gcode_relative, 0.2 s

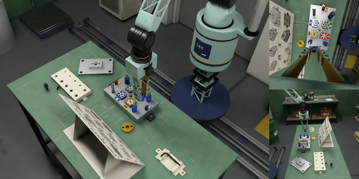R 783 109 179, 0 1 -100, -100 0 0, 26. Base. Camera 1390 741 1198, -44 -50 -75, -74 67 -1

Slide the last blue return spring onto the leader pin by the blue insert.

G91 G1 X6.6 Y-47.4 Z1.7 A0.0 B0.0 C0.0 S0.0
